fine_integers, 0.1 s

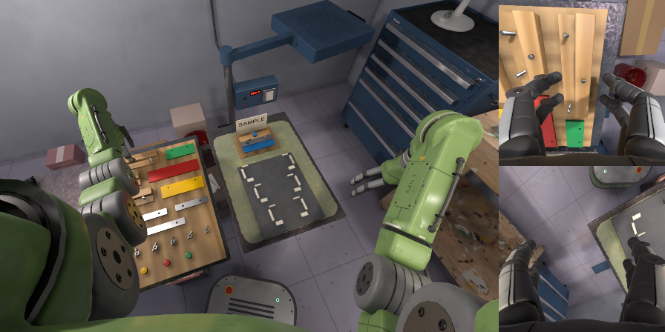R 433 -310 204, 0 0 -100, 0 100 0, 126, tips 18 -74 147, 18 74 147, -18 74 147, -18 -74 147. L 515 567 69, 0 1 -100, 87 48 0, 57, tips 18 36 147, 18 -36 147, -18 -36 147, -18 36 147. Base. Camera 101 13 781, 52 9 -85, 17 -99 0
43327,-30999,20418,-7,-31393,19,12610,1842,-7385,14667,1842,7366,14673,-1842,7366,14673,-1842,-7367,14673,51475,56713,6941,-15929,-27049,-83,5661,1842,3620,14685,1842,-3641,14663,-1842,-3640,14663,-1842,3640,14663,0,0,0

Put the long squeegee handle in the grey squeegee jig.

43351,-30975,20419,-5,-31399,19,12610,1842,-7381,14669,1842,7362,14675,-1842,7362,14675,-1842,-7362,14675,51685,56810,4813,-15952,-27110,31,4697,1842,3181,14682,1842,-3181,14661,-1842,-3180,14661,-1842,3178,14661,-11,-8,0
